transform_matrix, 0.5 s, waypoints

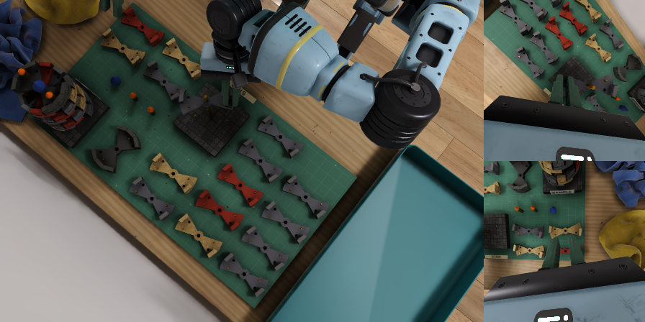R 481 -289 160, 42 9 -90, 20 -98 0, 18. L 481 43 180, 36 23 -90, 56 -83 1, 7. Base. Camera 689 250 1080, -14 -12 -98, -63 77 -1
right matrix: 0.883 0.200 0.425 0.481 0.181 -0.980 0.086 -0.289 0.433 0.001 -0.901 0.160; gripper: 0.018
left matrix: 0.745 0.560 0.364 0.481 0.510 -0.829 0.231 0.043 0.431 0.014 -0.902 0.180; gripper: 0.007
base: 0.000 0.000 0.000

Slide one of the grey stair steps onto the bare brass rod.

right matrix: 0.883 0.200 0.424 0.481 0.181 -0.980 0.086 -0.289 0.433 0.001 -0.901 0.160
left matrix: 0.744 0.559 0.365 0.481 0.510 -0.829 0.229 0.043 0.431 0.016 -0.902 0.089; gripper: 0.000
